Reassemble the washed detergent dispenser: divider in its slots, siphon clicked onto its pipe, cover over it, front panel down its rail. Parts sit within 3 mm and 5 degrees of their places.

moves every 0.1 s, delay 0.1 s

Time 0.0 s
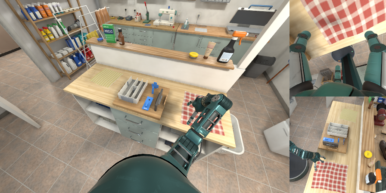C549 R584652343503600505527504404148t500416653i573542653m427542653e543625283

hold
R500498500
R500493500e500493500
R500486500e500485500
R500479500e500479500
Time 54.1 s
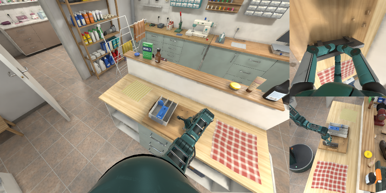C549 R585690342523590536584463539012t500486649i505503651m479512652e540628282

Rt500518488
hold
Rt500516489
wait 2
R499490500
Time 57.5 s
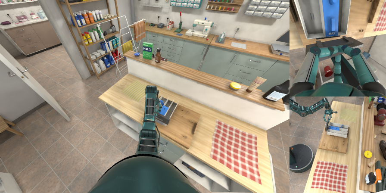C549 R523671361537590478541463417007t500493646i504502651m479512652e504631295

R498505500
R500504499
R500502500
hold
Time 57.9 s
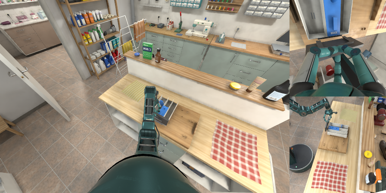C549 R522673361536590477539463416007t500493646i504502651m479512652e503631296

hold
hold
R501502501499500499500
R501505501498500498500
R501507501498500499500
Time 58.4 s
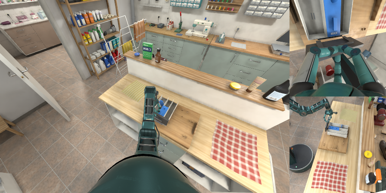C549 R522673362537590476539462416007t500493646i504502651m479512652e503630296

R500508501
R501508501
R500508500
R500511500
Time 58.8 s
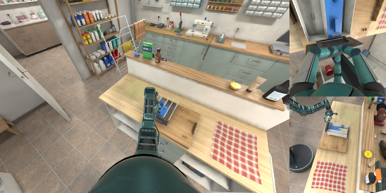C549 R523677362538589475539460417007t500493646i504502651m479512652e503630297

R500515500
R500518500
R500518500
R500516500
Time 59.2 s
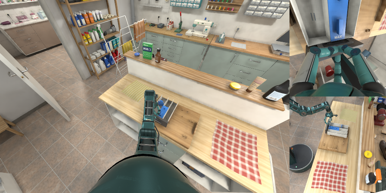C549 R523684362538589475539460417007t500493646i504502651m479512652e503630296

R500514500
R500511500
R500508500
R500502500
